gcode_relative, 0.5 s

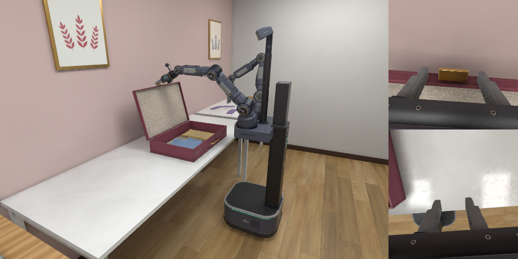R 367 -256 1052, 9 0 -100, 0 -100 0, 38. L 783 268 1275, 88 0 -47, 0 -100 0, 80. Base. Camera -432 1855 1501, 47 -83 -31, -87 -49 -2

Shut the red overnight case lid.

T2 G91 G1 X11.3 Y0.2 Z-6.6
